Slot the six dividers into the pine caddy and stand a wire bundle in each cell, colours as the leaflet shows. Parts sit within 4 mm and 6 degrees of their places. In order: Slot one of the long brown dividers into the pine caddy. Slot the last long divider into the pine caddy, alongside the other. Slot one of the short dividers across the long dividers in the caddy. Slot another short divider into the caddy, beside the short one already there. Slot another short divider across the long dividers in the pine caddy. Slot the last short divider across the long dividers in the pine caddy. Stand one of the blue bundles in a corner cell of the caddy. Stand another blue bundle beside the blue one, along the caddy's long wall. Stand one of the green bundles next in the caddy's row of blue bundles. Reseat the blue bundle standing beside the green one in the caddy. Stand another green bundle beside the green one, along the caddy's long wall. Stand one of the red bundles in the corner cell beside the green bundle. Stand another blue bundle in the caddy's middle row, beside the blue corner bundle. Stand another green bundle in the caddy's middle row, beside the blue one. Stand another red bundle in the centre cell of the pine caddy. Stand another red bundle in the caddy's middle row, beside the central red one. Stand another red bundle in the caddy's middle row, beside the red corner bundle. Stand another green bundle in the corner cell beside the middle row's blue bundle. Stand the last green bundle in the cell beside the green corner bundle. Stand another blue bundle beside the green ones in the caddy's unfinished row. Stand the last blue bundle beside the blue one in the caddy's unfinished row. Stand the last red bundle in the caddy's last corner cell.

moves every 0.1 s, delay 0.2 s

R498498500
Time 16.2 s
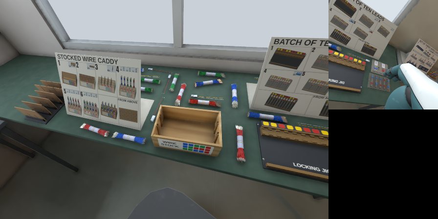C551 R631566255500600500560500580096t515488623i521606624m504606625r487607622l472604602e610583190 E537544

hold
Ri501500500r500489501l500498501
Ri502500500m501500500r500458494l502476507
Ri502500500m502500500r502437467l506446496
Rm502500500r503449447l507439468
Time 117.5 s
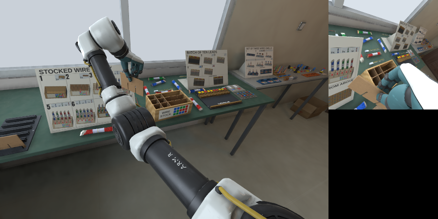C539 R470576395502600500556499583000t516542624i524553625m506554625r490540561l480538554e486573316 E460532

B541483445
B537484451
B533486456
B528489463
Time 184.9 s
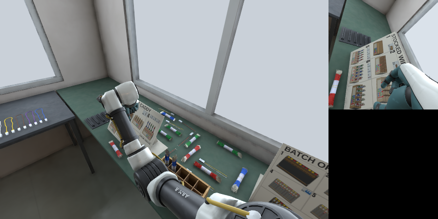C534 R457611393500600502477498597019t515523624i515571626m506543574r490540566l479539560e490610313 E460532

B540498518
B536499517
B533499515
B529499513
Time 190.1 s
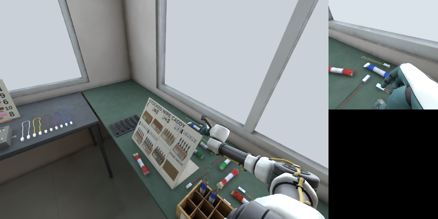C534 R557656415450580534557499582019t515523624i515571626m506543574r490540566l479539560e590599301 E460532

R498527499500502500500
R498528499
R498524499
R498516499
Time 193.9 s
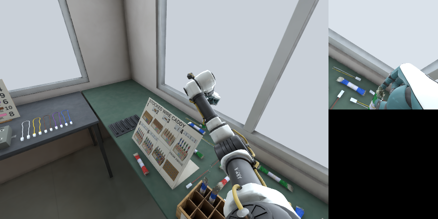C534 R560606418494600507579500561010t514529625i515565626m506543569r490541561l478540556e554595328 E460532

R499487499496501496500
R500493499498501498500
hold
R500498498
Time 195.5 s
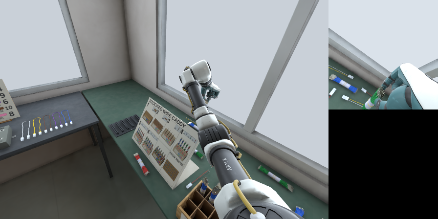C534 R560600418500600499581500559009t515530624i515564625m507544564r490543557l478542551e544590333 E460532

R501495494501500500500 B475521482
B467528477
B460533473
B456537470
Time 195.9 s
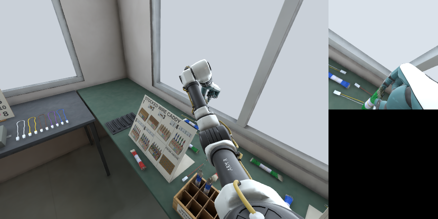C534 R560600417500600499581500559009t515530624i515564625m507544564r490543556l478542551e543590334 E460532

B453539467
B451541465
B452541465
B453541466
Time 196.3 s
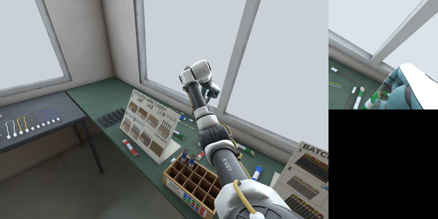C534 R560600418500600500581500559009t515530624i515564625m507544564r490543556l478542551e544590333 E460532

B456537469
B459534471
B465529475
B473523481
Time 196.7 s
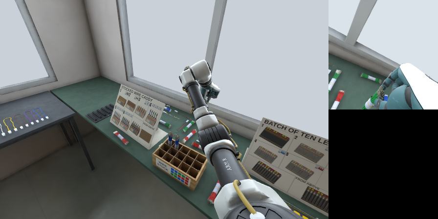C534 R560600419500600500581500559009t515530624i515564625m507544564r490543556l478542551e542590337 E460532

B482515487
B490508493
hold
hold
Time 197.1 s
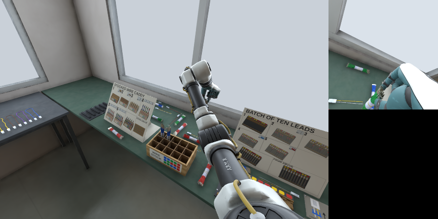C534 R560600420500600500581500559009t515530624i515564625m507544564r490543556l478542551e544590335 E460532

hold
hold
hold
hold
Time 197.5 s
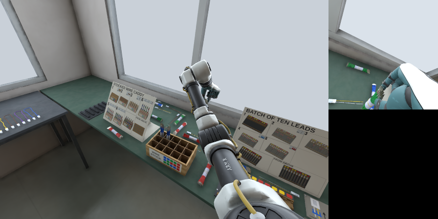C534 R560600419500600499581500559009t515530624i515564625m507544564r490543556l478542551e544590332 E460532

R500498498
hold
hold
hold
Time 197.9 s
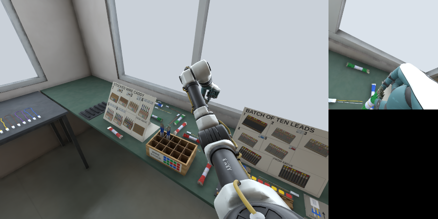C534 R560600419500600499581500559009t515530624i515564625m507544564r490543556l478542551e544590333 E460532

R495496496500497501500
R490495495500493502500
R484494493500488503500
R480493491500485504500t500517495i503482494m500501499
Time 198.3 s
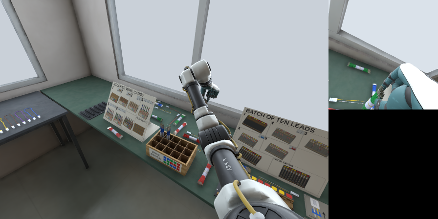C534 R557599418499600499577502564009t515530624i515564625m507544564r490543556l478542551e545591332 E460532

R477492490500483504500
R475492489500482504500
R475492488500480503500
R475492487501480502500
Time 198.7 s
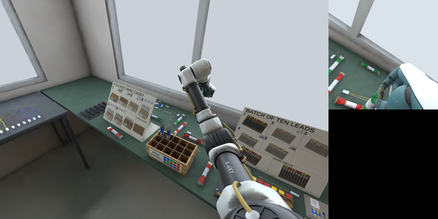C534 R547597414494600498558505581010t514530624i515564625m507545563r490543556l478542551e549594330 E460532

R476492486501480501500
R476492485501481501500
R476492485501481500500
R476492484501480500500
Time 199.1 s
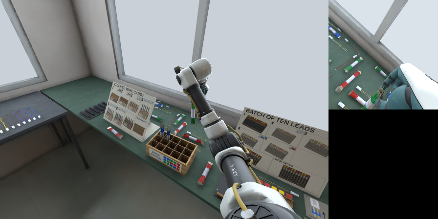C534 R537595409493600498534504594010t514530624i515564625m507545563r490543556l478542551e555595328 E460532

R477493483502480499500
R478494482502481499500
R478495482502481499500
R479496482501481499500
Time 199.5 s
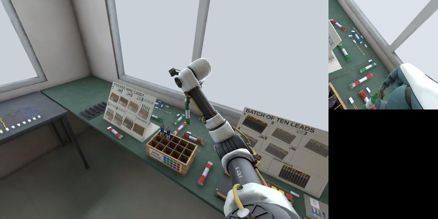C534 R529593404496600499510501599010t514530624i515564625m507545563r490543556l478542551e561595326 E460532

R481498483501483498500
R485500485501485498500
R489501488501488498500
R492501491500491498500
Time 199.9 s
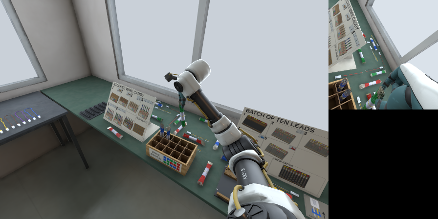C534 R521593397499600500483500599010t514530624i515564625m507545563r490543556l478542551e566595324 E460532

R495500495500495499500
R497499497500498500500
hold
hold
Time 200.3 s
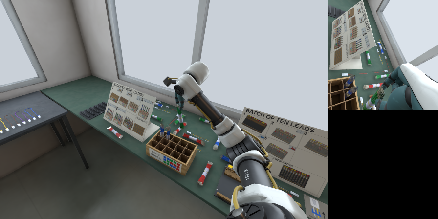C534 R520594395500600500477500597010t514530624i515564625m507545563r490543556l478542551e568594323 E460532

Rt503517495
Rl501499501
hold
Rt502517495
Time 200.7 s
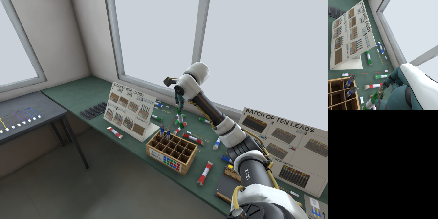C534 R520594395500600500477500597010t515530624i515564625m507545563r490543556l478541551e568594323 E460532

Rt501517495l501499501
hold
Rl501499501
hold
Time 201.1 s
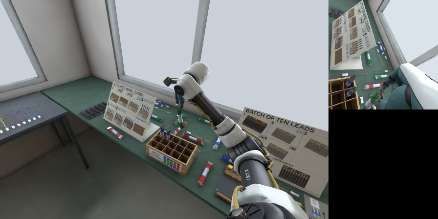C534 R520594395500600500477500597010t515530624i515564625m507545563r490543557l479540552e568594323 E460532

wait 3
R493499500
R486502500
R481507500
R482513500
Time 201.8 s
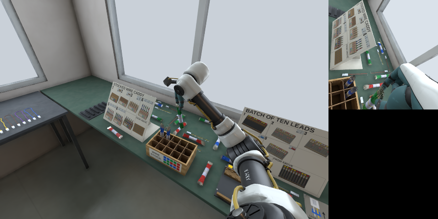C534 R518595396500600500477500597010t514530624i515564625m507545563r490543557l479540553e563597324 E460532

R489525499
R496536499
R501544498
R501547499
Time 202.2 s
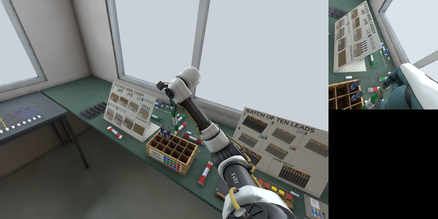C534 R513605396500600500477500597010t514530624i515564625m507545563r490543557l479540553e559605321 E460532

R499547499
R498544499
R499538498
R500529498
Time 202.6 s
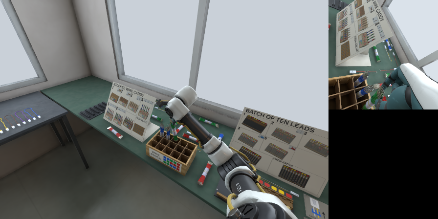C534 R513623396500600500477500597010t514530624i515564625m507545563r490543557l479540553e562612314 E460532

R500521499
R500520498l500498501
R501521498i502490498
Rt501516496l500499501
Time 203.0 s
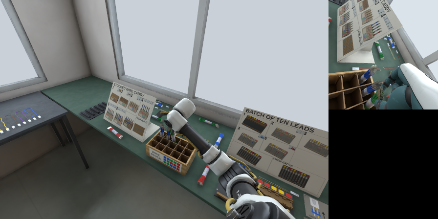C534 R513631397500600503477497597011t514528625i515562624m507545563r490543557l479540553e562615312 E460532

Rl500499501
R500520499i501491498
hold
R498500501500500500500i501495499
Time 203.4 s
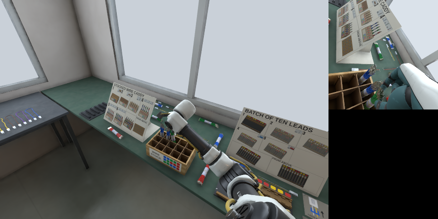C534 R513631398499600504477495597011t514527625i516561624m507545563r490543557l478538554e563615313 E460532

R499500501i501495499
Rt502516496
Rt502513497i501490498
hold
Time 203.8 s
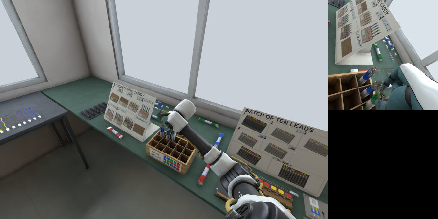C534 R513630398498600506477494597010t514530624i515564625m507545563r490543557l478537554e564614311 E460532

Rt502512497i501492498
hold
hold
R499494500t501512497
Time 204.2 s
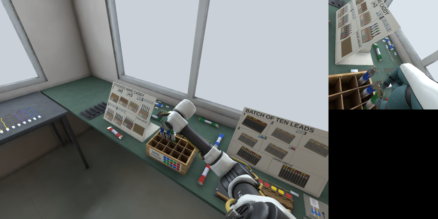C534 R513630398499600505477495597010t514530624i515565625m507545563r490543557l478537554e563614311 E460532

R499484500
R499469500t501511497i502490498
R499458499
R499455498t501510497
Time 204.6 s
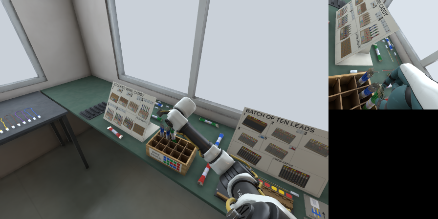C534 R512625397499600504477495597010t514531624i515566626m507545563r490543557l478537554e563612313 E460532

R499459498i501490497
R499467499
R500476499
R500486499
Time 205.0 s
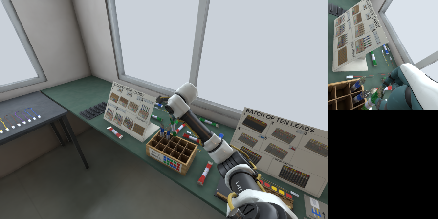C534 R512609397499600505477495597010t514531624i516566626m507545563r490543557l478537554e561607319 E460532

R500493499
hold
hold
R504492496500502499500
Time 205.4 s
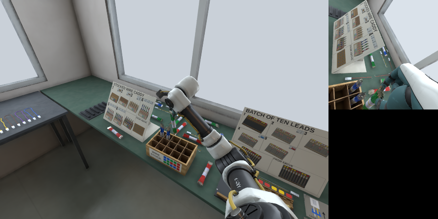C534 R512606397499600504477495597010t514531624i516566625m507545563r490543557l478537554e560605320 E460532

R510487494499505498500
R519484491499508497500
R523485489498511497500
R521487491499512499500
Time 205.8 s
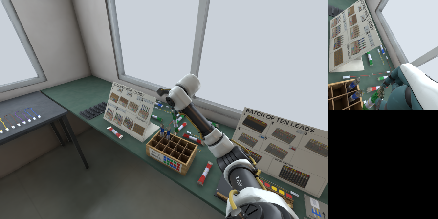C534 R517603396501600503483497599010t514531624i516566625m507545563r490543557l478537554e563603321 E460532

R513488495500512502500
R504490499502512506500
R497491502503512510500
R495494503503510510500
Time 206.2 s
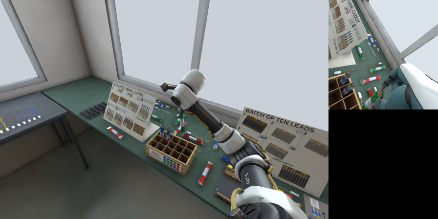C534 R522599394499600503501497600010t514531624i515566625m507545563r490543557l478537554e570597320 E460532

R495497502502509509500
R495499501501507507500
R496500501500505506500
R498500500500503503500
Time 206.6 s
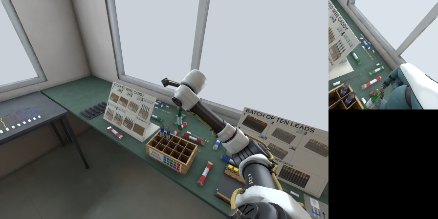C534 R520598395487599507514495599010t514531624i515566625m507545563r490543557l478537554e572596320 E460532

hold
R499498499
hold
hold
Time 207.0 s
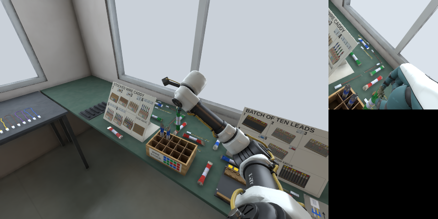C534 R520598396484599507517495598010t514531624i515566625m507545563r490543557l478537554e572596319 E460532

R497508499
R495521498
R495535498
R497544499
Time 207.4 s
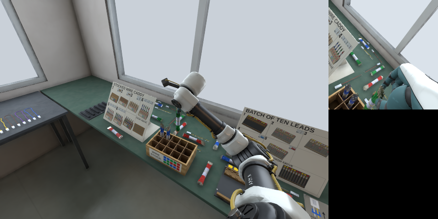C534 R519602395485599507517495598010t514531624i515566625m507545563r490543557l478537554e572598318 E460532

R498550499
R499550499
R499544499
R499538499
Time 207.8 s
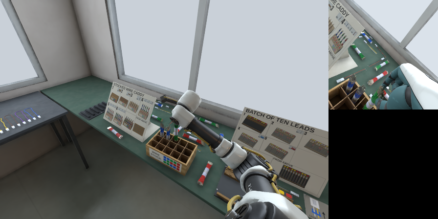C534 R519622395484599507517495598010t514531624i515566625m507545563r490543557l478537554e572607312 E460532

R499527499
R499518499
R499508499
R500502498
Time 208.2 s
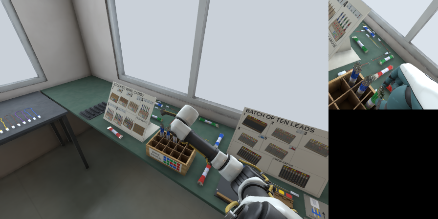C534 R518636396485599507517495598010t514531624i515566625m507545563r490543557l478537554e570614307 E460532

hold
R499498499
hold
R499498499
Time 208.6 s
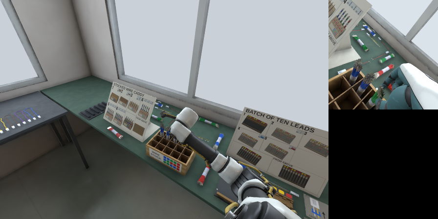C534 R519636395485599507517495598010t514531624i515566625m507545563r490543557l478537554e570614306 E460532

hold
Rt501508498i501493498
Rt500503499i500498499
Rt500499500i500501500
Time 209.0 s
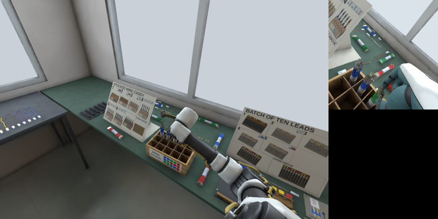C534 R518636395485599507517495598010t514531624i515566625m507545563r490543557l478537554e570614306 E460532

Rt500497500i500503500
Rt500495500i500504500
hold
Rt500496500i500501500m500499503r500499502l500500501
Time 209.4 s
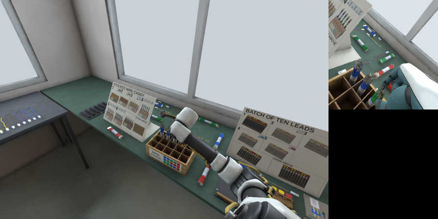C534 R518636395485599507517495598014t514528624i515569625m507545563r490543557l478537554e570614306 E460532

Rt501498500i500499500m500498507l500501503
Rm500498507r500498506l501500503
Rt501499500m500499507r500499504l501500502
Rm500500505l501500502
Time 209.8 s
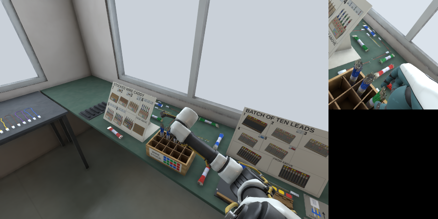C534 R518636395485599507517495598017t514524624i515570625m507543569r490541559l478538556e570614306 E460532

Rm500500502r500500502
Rm499501502r500500502
Rr500500502l500501501
R499497499t501499500i500501500r500500502
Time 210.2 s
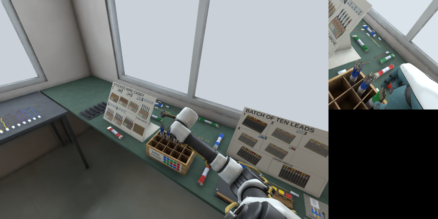C534 R519636395485599507517495598018t515524624i515570625m506543573r490541564l479538558e570614306 E460532

R499490499t500499500m500500501r500500502l500501501
R499481499t500499500
R499473500501498499500
R497471502501496498500
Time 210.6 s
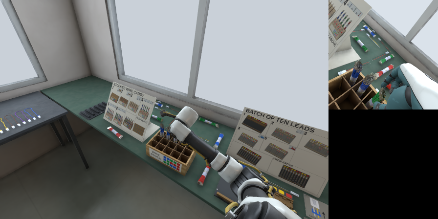C534 R518633395484599507517495598019t515523624i515571625m506543574r490541565l478539559e571613308 E460532

R492475505500492496500
R487482508500487495500
R484489510499484494500
R483493510499484493500
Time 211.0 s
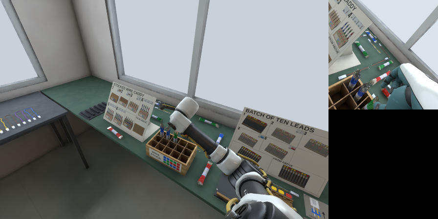C534 R516624398488599506506494600019t515523624i515571625m506543574r490541566l478539559e566611312 E460532

R484497508499485494500
R487501505498487494500
R491503503498490495500
R494504501498493496500
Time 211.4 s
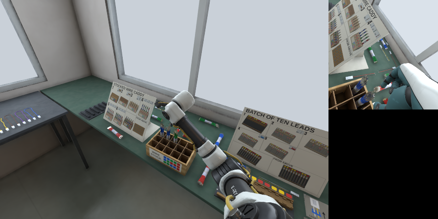C534 R510623401497600501482498598019t515523624i515571625m506543574r490541566l478539559e555613316 E460532

R497502500499496498500
hold
hold
hold
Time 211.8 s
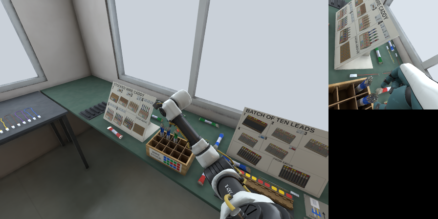C534 R509624402500600500477500597019t515523624i515571625m506543574r490541566l478539559e551614317 E460532

hold
R501506499
R501514499
R501520499
R500520499
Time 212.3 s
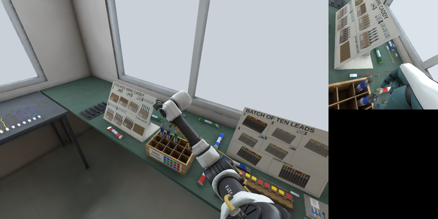C534 R509629402500600500477500597019t515523624i515571625m506543574r490541566l478539559e551615316 E460532

R500517498
R499512498
R499505498
hold
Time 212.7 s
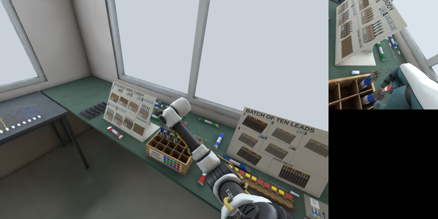C534 R509635402500600500477500597019t515523624i515571625m506543574r490541566l478539559e552618313 E460532

hold
R500498499
hold
Rt500505500i500495500
R500498498
hold
Rt500504500i500495500
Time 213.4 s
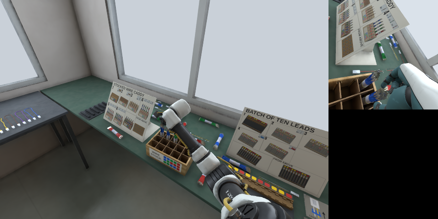C534 R509636402500600500477500597014t515526624i516568625m506543574r490541566l478539559e552618313 E460532

Rt500504500i500495500
Rt500499500i500499500
Rt500506498i500494498m500500499
R500497498t501512496i501488496m500500497r500500497l501500498
R500489498t501518495i502484495
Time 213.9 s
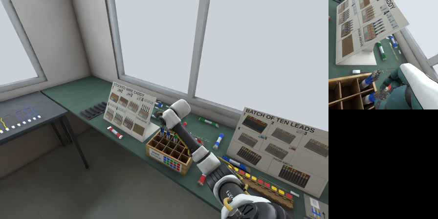C534 R509636402500600500477500597012t515527625i515565626m506543574r490541566l478539559e552618313 E460532

R500478498t502516495m500500497r500500497l501501497
R499467499t502516496i503484495m500500497r500500497l501500497
R499459498m500500497
R499455498m500500497r500500497l500500498
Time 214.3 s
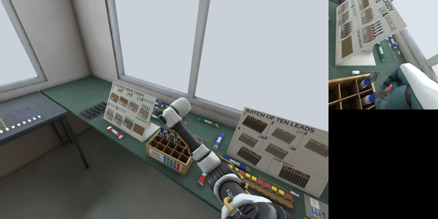C534 R509631402500600500477500597009t515529624i515564625m506544571r490541563l479539557e552616315 E460532

R500455498
R499460498t501516495m500500497r500500497l500500498
R499465498500500499500
R499474498m500500497r500501498l500501498
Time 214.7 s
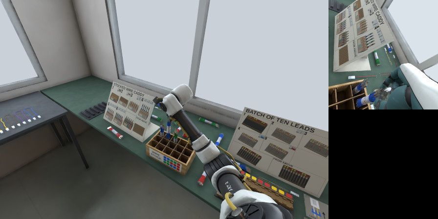C534 R509612401500600500477500597009t515530624i516564625m506544567r490541559l479539554e549609321 E460532

R500482499
R500490499t502516495m500501498r499501499
hold
Rm500501499r499501499l500501499
